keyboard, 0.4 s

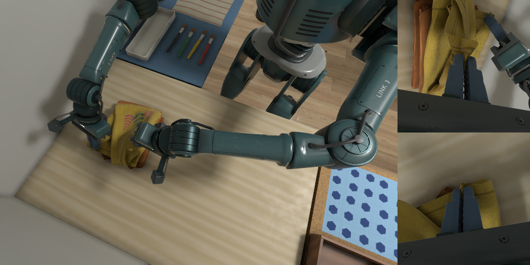R -328 621 208, -22 91 -36, -83 2 56, 2. L -161 536 188, -67 71 22, -68 -70 22, 4. Base. Camera 684, 1 93 38, 100 -1 0

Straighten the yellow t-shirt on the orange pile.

R> d3 r12 s1 x2 L> x1
